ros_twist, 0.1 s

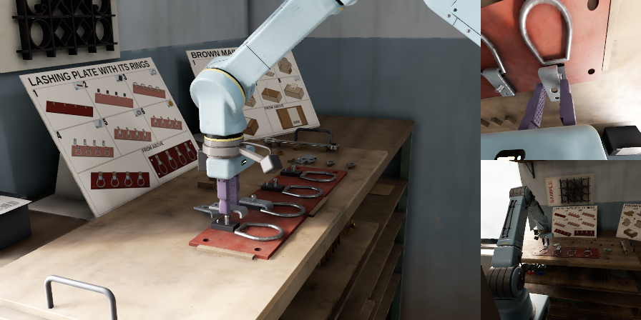R 634 68 881, 0 0 -100, 0 100 0, 24. Base. Camera 256 816 1187, 41 -87 -26, -91 -42 -2

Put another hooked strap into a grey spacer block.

twist: {linear: {x: -0.014, y: 0.016, z: -0.031}, angular: {x: 0.00, y: 0.00, z: 0.00}}
gripper: {position: 0.000}
cmd_vel: {linear: {x: 0.000, y: 0.000}, angular: {z: 0.00}}
